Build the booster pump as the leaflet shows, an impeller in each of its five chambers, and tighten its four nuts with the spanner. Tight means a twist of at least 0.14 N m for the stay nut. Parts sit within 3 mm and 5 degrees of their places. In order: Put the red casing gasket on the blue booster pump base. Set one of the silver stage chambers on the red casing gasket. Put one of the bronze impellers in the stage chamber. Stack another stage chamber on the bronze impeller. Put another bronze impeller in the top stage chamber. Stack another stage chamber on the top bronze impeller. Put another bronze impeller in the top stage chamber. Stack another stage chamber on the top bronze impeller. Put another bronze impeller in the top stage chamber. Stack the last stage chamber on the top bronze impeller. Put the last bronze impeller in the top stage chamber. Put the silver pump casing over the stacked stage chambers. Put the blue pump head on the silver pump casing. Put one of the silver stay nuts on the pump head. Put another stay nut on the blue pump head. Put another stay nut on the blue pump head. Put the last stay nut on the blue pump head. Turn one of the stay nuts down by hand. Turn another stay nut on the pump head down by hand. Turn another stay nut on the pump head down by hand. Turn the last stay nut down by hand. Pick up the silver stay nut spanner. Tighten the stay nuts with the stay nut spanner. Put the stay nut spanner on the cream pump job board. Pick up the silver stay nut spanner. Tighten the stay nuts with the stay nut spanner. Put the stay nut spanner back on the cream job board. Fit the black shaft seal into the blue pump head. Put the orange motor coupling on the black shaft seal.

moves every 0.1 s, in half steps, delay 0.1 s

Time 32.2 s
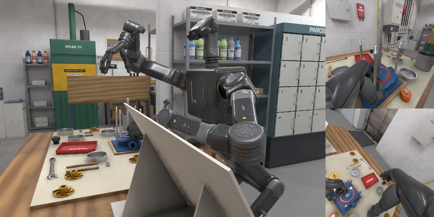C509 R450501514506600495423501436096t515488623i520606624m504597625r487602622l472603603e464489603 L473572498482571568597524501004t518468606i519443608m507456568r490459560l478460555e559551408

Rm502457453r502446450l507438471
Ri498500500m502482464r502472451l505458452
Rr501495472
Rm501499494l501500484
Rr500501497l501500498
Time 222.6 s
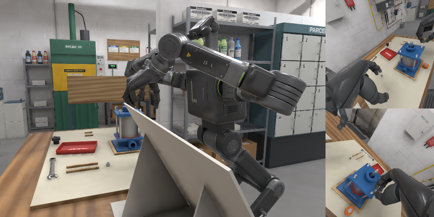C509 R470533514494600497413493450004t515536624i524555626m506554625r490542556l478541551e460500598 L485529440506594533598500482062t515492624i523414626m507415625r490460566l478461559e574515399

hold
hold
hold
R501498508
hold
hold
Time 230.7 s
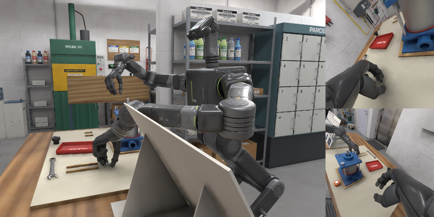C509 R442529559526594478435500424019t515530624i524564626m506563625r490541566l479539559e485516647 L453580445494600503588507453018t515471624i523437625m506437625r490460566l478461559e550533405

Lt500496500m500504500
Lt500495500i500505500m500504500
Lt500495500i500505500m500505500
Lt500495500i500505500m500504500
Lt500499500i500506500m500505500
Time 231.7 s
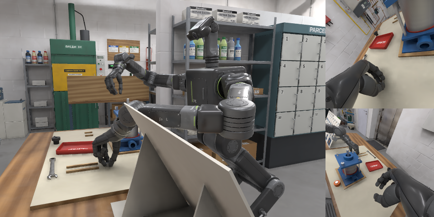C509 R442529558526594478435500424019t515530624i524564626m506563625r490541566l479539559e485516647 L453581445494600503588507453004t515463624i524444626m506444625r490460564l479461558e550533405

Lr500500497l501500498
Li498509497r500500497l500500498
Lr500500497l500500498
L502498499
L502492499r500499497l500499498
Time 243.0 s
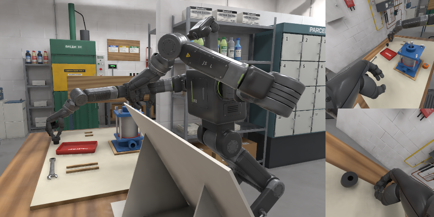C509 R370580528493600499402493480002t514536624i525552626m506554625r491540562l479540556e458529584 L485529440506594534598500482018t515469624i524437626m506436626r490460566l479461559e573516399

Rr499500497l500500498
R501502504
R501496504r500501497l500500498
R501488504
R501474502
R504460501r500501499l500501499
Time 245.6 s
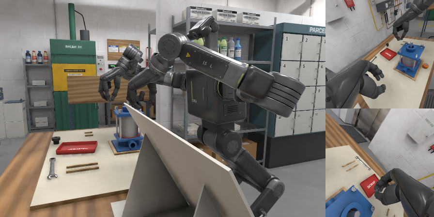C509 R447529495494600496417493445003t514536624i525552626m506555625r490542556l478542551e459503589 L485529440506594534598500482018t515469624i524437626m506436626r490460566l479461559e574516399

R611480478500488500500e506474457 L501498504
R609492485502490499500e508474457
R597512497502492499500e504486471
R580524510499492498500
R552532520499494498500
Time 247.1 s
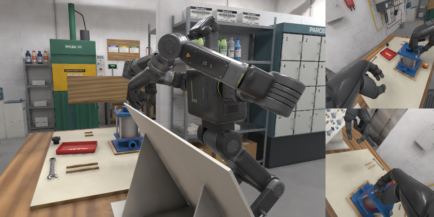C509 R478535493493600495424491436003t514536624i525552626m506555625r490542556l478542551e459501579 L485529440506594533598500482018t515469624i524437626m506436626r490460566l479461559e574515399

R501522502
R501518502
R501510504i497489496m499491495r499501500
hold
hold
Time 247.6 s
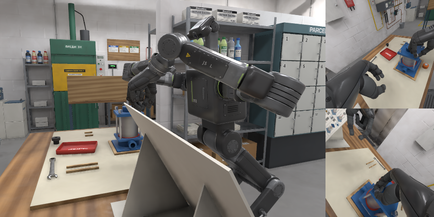C509 R478540493492600495424491436002t514536624i525551626m506554625r490543556l478542551e459504579 L485529440506594533598500482018t515469624i524437626m506436626r490460566l479461559e574515399

Rt502512497i497493497m500493497
Rt501504499i499498499m500498499
Rt500499500i500501500m500501500
Rt500499500i500502500m500502500
Rt500498500i500502500m500502500
Rt500498500i500502500m500502500
Rt500494500i501507500m500506500r500499501l500499501
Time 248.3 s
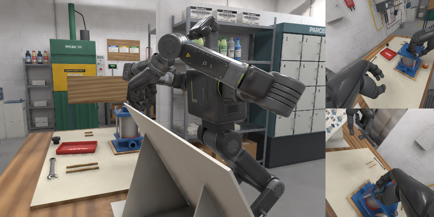C509 R478540493492600495424491436007t514534625i526554626m505557625r490543556l478542551e459504579 L485529440506594534598500482018t515469624i524437626m506436626r490460566l479461559e574515399

Rt501495500i500512500m501508500r500500503
Rt501498500i499510499m501505500r500499505l500499504
Ri498504500r501497505l501498506
Ri498500500r500498506
Rl501500503
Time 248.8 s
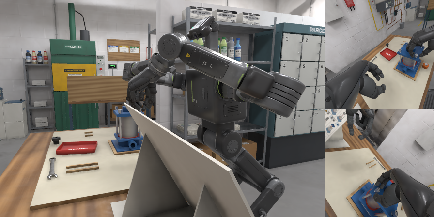C509 R478540493492600495424491436019t515530625i525565626m506563625r490541561l478540556e459504579 L485529440506594534598500482018t515469624i524437626m506436626r490460566l479461559e573515399

Rr500501503l500500502
Rr500500502l500500502
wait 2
R501486502m500501501 L496498512498498501500t500501500i500499500m500499500
R501474502498496501500 L490498525497496503500
R501458504498478501500 L478498546493494505500
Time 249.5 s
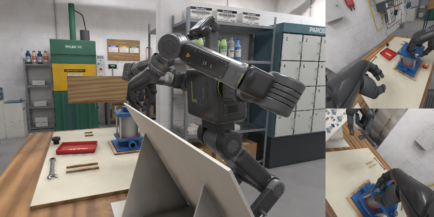C509 R477539493492600495424491436019t515530625i524564626m506563625r490540566l478540559e459504579 L484529441506594533598500483018t515469624i524437626m506436626r490460566l479461559e573515399

R500452506500456500500 L467500563489492506500
R497448510500434500500 L457504583485488505500e437486508
R495454517499418498500e499518568 L451508594481486507500
R490468527497410499500e499536570 L448508599478482510500
R487484534497408499500 L446508600476482511500
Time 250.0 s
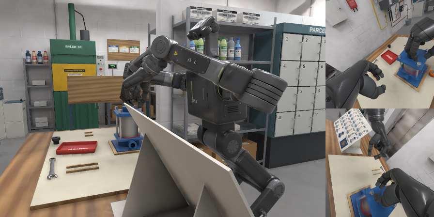C509 R477529494495600493455491411019t515530625i524564626m506564626r490540566l478540559e458504589 L476531456500597524599502490020t515470624i524436626m506436626r490460566l479461559e561513401

R486504537497408499500 L448512599475482509500
R487512536497408499500 L449512597477484508500
R487516536497406499500 L455510588481486507500
R487518536500408500500 L461508575485488505500
R487518536500406500500 L473504554491492503500
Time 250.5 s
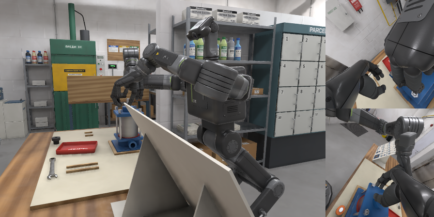C509 R474529502503599490530490405019t515530625i524564626m506564626r490540566l478540559e458517598 L462534478491600505600509503020t515470624i524436626m506436626r490460566l479461559e534507412

R487518536500408500500 L483504536494496502500
R489518536500416500500 L493500515
R491516533500428500500e499506462
R491510529501448502500 L503498501
R493506522501464502500
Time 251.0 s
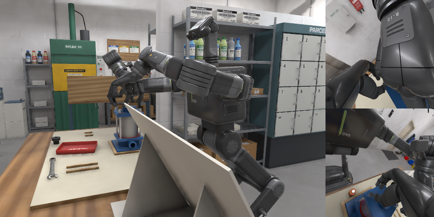C509 R471534511510599494585489448019t515530625i524564626m506564626r490540566l478540559e458524590 L457535486490599500599510507020t515470624i524436626m506436626r490460566l479461559e524505419

R498504513
R500500506502492499500
hold
hold
hold
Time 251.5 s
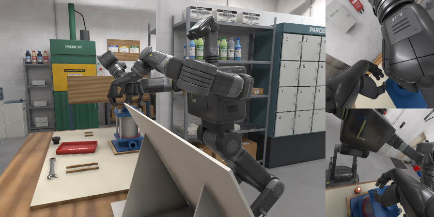C509 R469535514510599496592489463019t515530625i524564626m506564626r490540566l478540559e458524587 L457535486490599500599510506020t515470624i524436626m506436626r490460566l479461559e524505419

hold
hold
L502498499
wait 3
R501506497 L504504499
R502514495 L504512499
R502520495 L504518499
R502520499 L503518501
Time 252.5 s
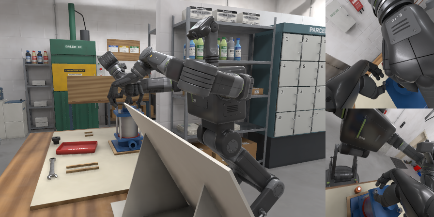C509 R469536514510599496592489463019t515530625i524564626m506564626r490540566l478540559e458525587 L458536485490599500599510506020t515470624i524436626m506436626r490460566l479461559e525506419

R503518501 L503516501
R501514502 L503512501
L502506499
hold
hold
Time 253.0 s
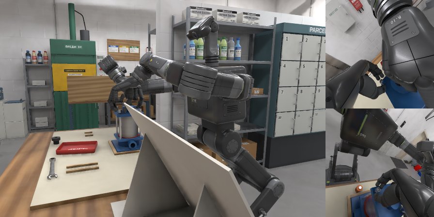C509 R469540513510599496592489463019t515530625i524564626m506564626r490540566l478540559e458527587 L458540485490599500599510506020t515470624i524436626m506436626r490460566l479461559e525508418

R503498501
hold
Rt500506500i500494500m500494500 L501498502500498500500t500496500i500506500m500506500
hold
Rt500506500i500494500m500494500 L503500501i500506500m500506500
Rt500505500i500493500m500494500 Lt500496500i500506499m500506499
R503498501501502502500t500500499i500493499m500499499 L503498501498502501500i500506499m500506499
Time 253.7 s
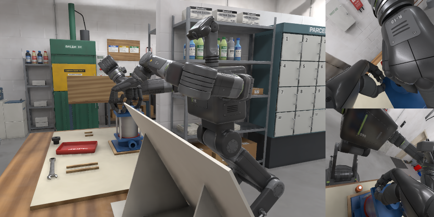C509 R469540513510599496592489463009t515535625i524558626m506559626r490540566l478540559e458527587 L458540485490599500599510507010t515467624i524442626m506442626r490460566l479461559e525508419

Rt500504498i499497498m500497498 L503498501t500499500i499501499m500501499
R503500501500524500500t501509497i499497498m500496497r500500498l501500499 L503498501500524500500t500497499i499502499m500502499r500500499
R503500501500562500500t501513496i498497498m500494497r500500497l501500497 L504500499500562500500t500492497i498504498m499504497r500500497l500500498e541510466
R503498503498592501500t501509498i499497499m500496499e511502596 L503498497500592500500t501489496i499507498m499506497
R505496502498598501500i499496499m500497499r500500497 L503496497501600502500r500500497l501500497
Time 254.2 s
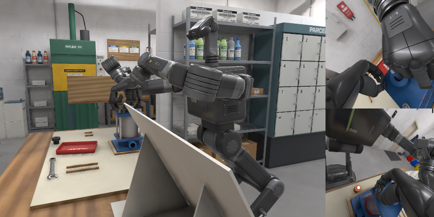C509 R469541513508600494579490440005t515537624i524557625m506557625r490540564l479540557e458528593 L458540485490600501598510481007t516465624i524442625m506443625r490460564l479460558e528509416

R505498502498598501500r500500497l501500498 L501496497503598501500t500492497r500500497
R506498500500598500500i499495498m500496498l501501498 L499496498503598501500t500493498i498508497r500500497l501500498
R506498500500598500500t502509497r500500497l500501498 L499496498502598499500r500500497l500500498e473522518
R506498500499600498500t502511496i499495498m500495498l500500498 L499496498501602502500r500500497l500500498
R506498500497602499500t503512496r500501497l500500498 L499496498501604502500
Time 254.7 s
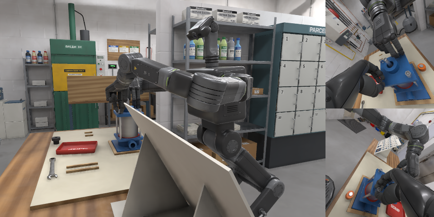C509 R470541514500600491510491401005t514536624i524556625m506557625r490540560l479540554e462525613 L457540485495600508553509416004t516463623i524443625m505445624r490460560l479460555e531516414

R506498498500604500500l500501498e490476478 L499496498501604502500t499493498i498507498r500499497l500499498
R505498496500606500500t502511497r500501498l500501498 L499496498500606500500e421496577
R505498496500612500500 L500498500500612500500
R504498494500608500500t501508498i499497499m500496499r500501499 L500496500500608500500t499495498i499505498m500503499l500500499
R503498497501570502500t501502500i500499500m500499500r500500501l500500501 L502496499500570500500t500499500i500501500m500501500r500500501l500500501
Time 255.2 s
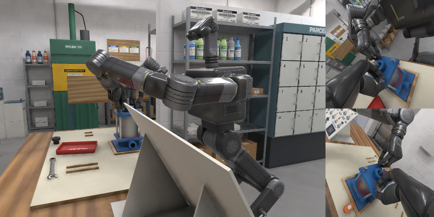C509 R470541513493599492429490430004t514537624i524556625m507557625r490541557l478541551e460517606 L457540485504599510467511406004t516463624i524443626m505445624r491459557l479459552e513517429

R503498497t501500500i500501500m500501500 Lt500501500i500499500m500499500
R502498499503504501500t501499499i500502500m500502499 L506498498498502501500t500501500i500498500m500498500
R502498499502488499500t501499499i500503500m500502499 L506498498498486501500t500502500i500498500m500497500
R502500499502448499500t501498499i500503500m500503500 L505498496498446501500t500502500i500497500m500497500e539506444
R501500502502408499500t501498500i500504500m500503500e521530596 L505498496498406501500
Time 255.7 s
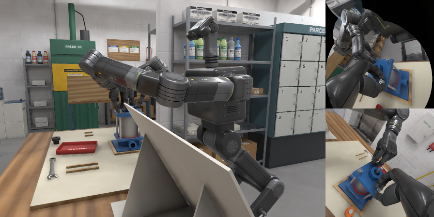C509 R470541513492599494419489442010t513534624i524558625m507559625r490541558l478541553e458514597 L457540485505599509453511413009t516466624i524441626m505442625r491459558l478459553e508516437

R501498504500390500500t501498500m500503500e528528603 L508498497500388500500
R499496504498390501500 L506500500501390502500t500499499m500500499
R497496503497394499500i500501500m500501500 L504498501501392502500t500499500
R496498499497400499500r500500502l500500502 L504500501503396501500t500499500e571468443
R496498499497402499500e492550467 L504498501503400501500
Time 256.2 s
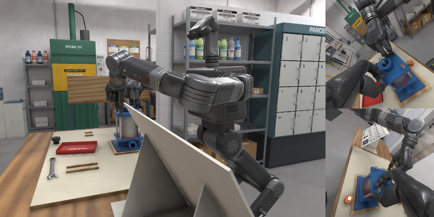C509 R470541514499600491493491401015t514532624i524561625m507562625r490541558l478541553e463520615 L458540485497600508537509408011t516466623i524439626m505440625r491459558l478459553e525517418

R497496499497404499500l501498503e486560437 L505498502503402501500m500501500
R500498500499404498500r500500502l501498504 L504496505501406504500i500499500m500499501
R500498500500404500500t501502500i499497500m500497500r500499506l501498505 L504498505501406502500t499499501i499502500m501501501r499500508l500502506e494486506
R499498498500400500500t501503500i499496500m500496500 L504498505501400502500t499498501m501503501e469496521
R499498498500396500500i499495500m500496500l500500502 L502498506501396502500t499497500m501504500
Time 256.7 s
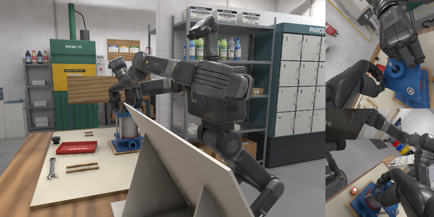C509 R470541513507599492567489427013t515533624i524560625m507561625r490540564l479539558e460530602 L458540485491600504592509463011t516465624i524439626m506440625r490460562l478461556e533507412

R499498498500422500500t500503500i500495500m500495500 L501494504501420502500t499495500m500499500r500500502
Ri500500499 Lt500498499i500503499m500501499
R501498502501518502500t500498500i500500499m500495500 L503496501498516501500t501493498i500505499m500503499r500500499
R503500503501564502500t500501499i499496499m500499499 L503500501497566499500t502489496i499507498m500506498r500500497l501499498e536512470
R504500505501592502500t501506498i499493499m499498498r500500498l500500498 L502500499499592498500t501492497i499505498m500504498l501499497e549506464
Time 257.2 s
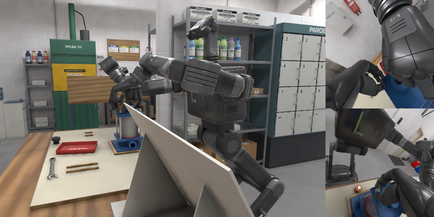C509 R470541513510599495587489452009t515534624i524559625m507556626r490540566l479539560e458529588 L458540485490599500599510495007t515464624i524441626m506443625r490460566l478461559e527505417

R504498505500598500500t501509498i499492499m499497498r500500497l501500497 L501498497500596500500t501492497i499505498r500500497e542502470
R504496505500594500500t502510497i499494498m499496498 L501496497503592501500t500491497m500504498r500500497l501499498
R505498502500592500500t502510497r500500497l501501497 L499498498503592501500t501490497i499507498l501499498
R507498502498594501500t503509497i498494497m500496498r500500497 L499498498503594501500r500500497l500500498
R507498502498596501500l500500498 L500496500501596502500l500500498
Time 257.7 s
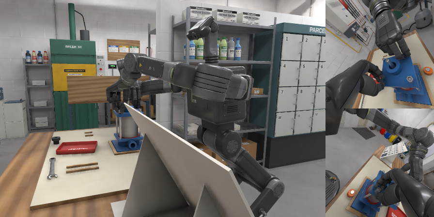C509 R470541513503600491528491404005t514536623i524557626m506556624r490540562l479539556e461529608 L458540485494600507567510426005t516462624i524442625m506443625r490460561l479460555e534509412

R507498502498600501500r500500497l500500498 L500498500500600500500i498506498m499505498r500499497l500500498
R508498499500604500500e492474484 L500498500500604500500
R508498497500610500500i499493498r500501497l500501498e482472449 L500498500500610500500r500499497l500499498
R507498495501616502500 L500498500501616502500
R507498495499612503500t502506499i499495499m500497499 L501498502500612500500t500494498i499504499m500503499
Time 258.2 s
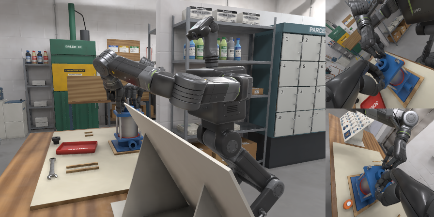C509 R470541513495600492445491417005t514536623i524557625m506556624r491540558l479540553e461523610 L457540485502599510487510401004t516462624i524442626m505443625r490459557l478459552e519516423

R505496496499574503500t501502500i499499500m500499500r500499501e485464422 L503498501500574500500t500498500i500501500m500501500r500500501l500501501
Rt501500500i500501500m500501500l500499501 L504496501498530501500t500501500i500499500m500499500
R504498499501504502500t501500500i500502500m500502500e499486498 L506496498498502501500i500498500m500498500
R504498499501488502500t501499500i500503500m500503500 L506498498498486501500t500501500i500497500m500497500e509494484
R503498501500448500500 L503500497498446501500t500501499i500497500m500497500
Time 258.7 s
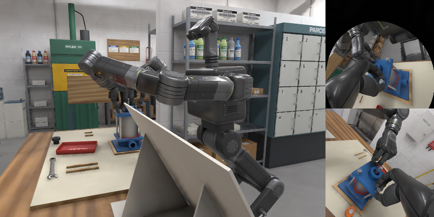C509 R470541513491599494417490446009t513534624i524558626m506557625r491540559l478540553e458516596 L457540485506599510449511415009t515465624i524441626m505442625r490459558l478460553e508514438

R503498501500408500500t500499500 L505500496498406501500t501501499i500497500m500497500
R501498504500388500500t500499499 L506498498500386500500e587508399
R499496503498386501500t500501499 L507496502501386502500t500501500r500500501
R498496501497394499500 L507496502501392502500t499502501r500502503l501500502e583480428
R496498501497400499500m500499499 L505498502501398502500r500502503e570460447
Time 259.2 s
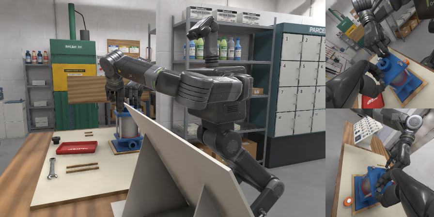C509 R470541513497600491478491403012t514533623i524560626m506560625r491540559l478539553e462522612 L458540485498600509523509403013t516466624i524437626m505439625r490459558l478460553e523515420

R496498501497402499500e494536472 L504498501503402501500m501500501r500500506l501501505
R496496499497404499500t500501500 L503496503503404501500m501500500r500499504
R499500498497406499500i500502499m500502500r500500501l500500501 L503498503501408502500r500499503l500501504
R499498498498408501500t501500501i500495499m500499501r499501507l500500506 L504496505501408502500t500496500i500504500m500503500r500500502e500466506
R500498500498402501500t501501501i500495500m500497501 L504498505501404502500t500494500i500506500m500504500e468504522
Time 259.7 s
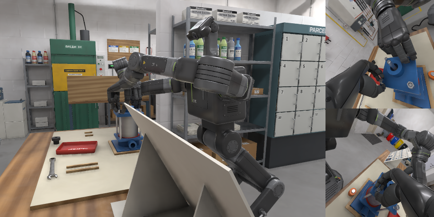C509 R470541513506599491555489417011t514534623i524561625m506559624r491540559l478539554e461530605 L458540485492600505586509449015t515468625i524437626m506439625r490460565l479461559e535504412

R499498498501398502500t501497501i500496500 L502496506501396502500i500506500m500505500e443514537
R499498498501422502500t500499500i499500500m501500500r500500502 L499496504501420502500t500495500i500507500m500500499
Rt500504499i499498499m500500499 L501496502t500496499i499502499m500502499
R501498504501520502500t501510497i499496498m500498498r500500497l501500498 L502498499497520499500t501491497i499503498m500503498r500500498l500499499
R504500505501570502500t501511497i499494498m500496498 L504500499497570499500t502487495i498504497m500505498r500500497l501500497e540510469
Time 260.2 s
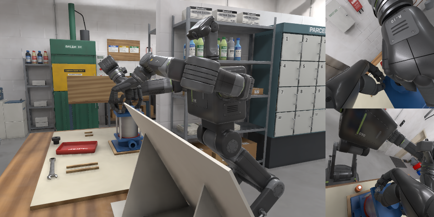C509 R469541513509599495589490457008t515535624i524558626m506557625r490540565l478539559e458529589 L458540485490599500599510500007t515464625i524443626m506441625r490460565l479461559e527504417

R504498505500596500500t501508498l501501497 L501498497500596500500l501499497e552500462
R505498502499600498500t502508497r500500497 L501496497503598501500r500500497
R505498502499594498500t503508498l501500498 L499496498503594501500t501490497i499506498r500500497l501500498
R505498502500594500500t503509497i499494498m499496498r500500497l500500498 L499496498503594501500i499507498l500500498
R507498502498594501500r500500497l500500498 L499496498501594502500r500500497l500500498
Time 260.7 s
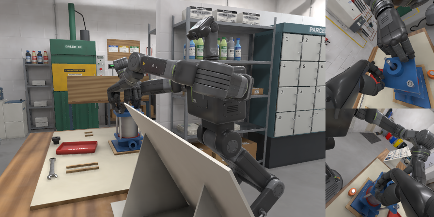C509 R470541513504600491539490409006t514536623i524557625m507557624r490540561l479540556e461529606 L458541485493600506575510435005t515462624i524442625m506442625r490460561l479461555e534507412

R506498500498596501500 L500496500501596502500
R508498499498600501500m500497499r500501497l500501498e501478508 L500496500500602500500r500499497l500499498
R508498499500606500500e489478476 L500498500500606500500
R508500497500612500500 L500498500500612500500
R507498495501618502500r500501499l500501498 L500496500500618500500r499499499l500499498e408488605
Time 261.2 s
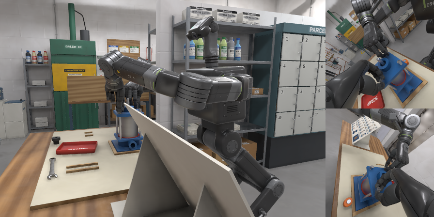C509 R470541514497600491458491410006t514536623i524557625m506557624r490541557l478541553e462524612 L457541485500599510502510401005t515462624i524443625m506442625r491459558l479460553e522515420

R507498495499604503500t502506499i499497499m500498499l500500499 L500496500500604500500t501494498i499503499m500503499r500499499l500500499
R505496496499562504500t500501500i500499500m500499500r500500501l500500501e487468433 L503496501500562500500t500499500i500501500m500501500r500500501l500500501
R505498496501522502500t500499500i500501500m500501500r500499501e496476476 L504498499498522501500t500501500i500499500m500499500r500501501
Ri500502500m500502500l500500501 L504496499498500501500t500501500i500498500m500498500l500500501
R504500499502496499500t501499500i500503500m500502500e501482510 L504498499498496501500t500501500i500497500m500497500
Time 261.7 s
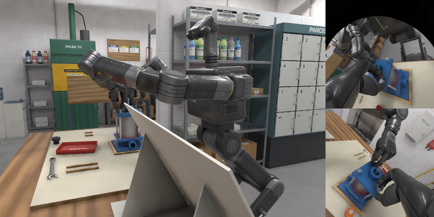C509 R470541513491599494416489447009t513534624i524558625m506557624r490541558l478541553e458516596 L457540485506599509448511415008t515465625i524442626m506441625r490459558l478459553e508513438

R502498499i500502500e501488508 Lt500502500i500497500m500497500
Rt501500500m500501500 Li500497500m500497500
L502498499t500502500
Lt501502500m500501500r500500502l501502502
Ll501501504
Rt500500499 Lm500501500r500499505
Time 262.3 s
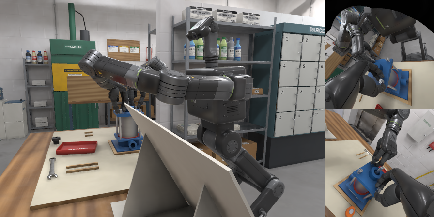C509 R470541513492599494417490445012t514533624i524560625m506560625r490541558l478541553e458514597 L457540485505599509449511415015t515468625i524438626m506438625r490460559l479460554e508514437

Lr500500504l500500502
Ll500500502
R504498499 Lr500500502
Lr500500502l500500502
Lr500500502
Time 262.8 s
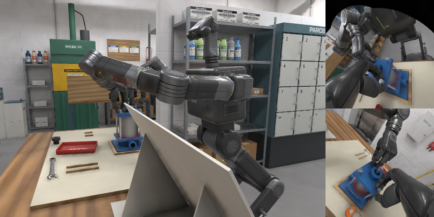C509 R471541513492599494417490445012t514533623i524560625m506560625r490541558l478541553e458514597 L457540485505599509449511415015t515468625i524438626m506438625r490459564l479461558e508514437

Rt500501500
R503498501500498500500 L502498499500496500500l501500501
R501498502500462500500 L504498499500462500500
R501500502500418500500 L504498501500418500500e560508419
R499500504500392500500e527530605 L506498500500392500500
R499496504498392501500 L509496501501390502500
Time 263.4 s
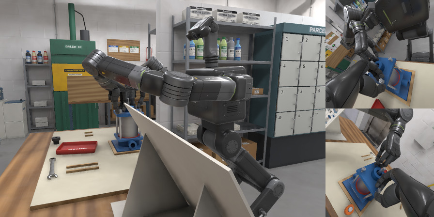C509 R471541513494600494433491427012t515533623i524560625m506560625r490541558l478541553e459516604 L457541485503600509471510405015t515468625i524438626m506438625r490459566l479461559e513515430

R499496503496394499500m500499500 L507498502501394502500
R498496501496398499500t500501500 L505496502503400501500e575468442
R496496499497402499500e496542482 L505498502503402501500
R496496499497404499500e488556449 L505496502503404501500
R497498499499408498500 L506498504501408502500
